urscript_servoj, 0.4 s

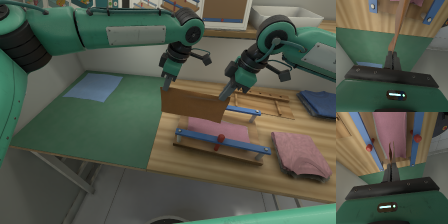R joints 100 62 -82 121 -75 85 -8, 493 -235 199, 11 27 -96, -93 36 -1, 3. L joints 110 4 -97 84 101 -100 -33, 568 -46 199, 10 27 -96, -94 35 0, 2. Torso joints 542. Base. Head -6 46. Camera 136 -10 514, 69 -7 -72, -10 -99 0
servoj([1.7446, 1.0861, -1.4301, 2.1146, -1.3153, 1.4813, -0.1475]) # right
rq_move(249) # right
servoj([1.9190, 0.0698, -1.6981, 1.4674, 1.7663, -1.7522, -0.5710]) # left
rq_move(250) # left
set_torso([0.542])
set_base([0.000, 0.000, 0.0000])
set_head([-0.1002, 0.7995])

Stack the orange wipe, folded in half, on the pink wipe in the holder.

servoj([1.7321, 1.2670, -1.4268, 2.1181, -1.2953, 1.5243, -0.3237]) # right
rq_move(242) # right
servoj([1.9050, -0.1010, -1.6848, 1.3249, 1.7804, -1.7455, -0.5439]) # left
rq_move(255) # left
set_base([0.000, 0.000, -0.0002])
set_head([-0.0981, 0.7992])
